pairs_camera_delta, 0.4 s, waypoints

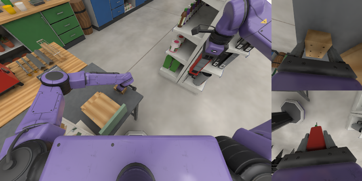R 310 -129 449, 0 50 87, 43 -78 45, 46. L -130 -15 757, -34 28 90, -50 75 -42, 74. Base. Head 0 60. Camera 671, 0 -50 -87

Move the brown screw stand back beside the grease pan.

R: position x=+0 y=+0 z=-1 grip=-10 | L: position x=+0 y=-6 z=-9 rotation rx=-0.4 ry=+0.6 rz=+0.4 grip=-20 | base forward=+0 left=+0 turn_left=-0.1
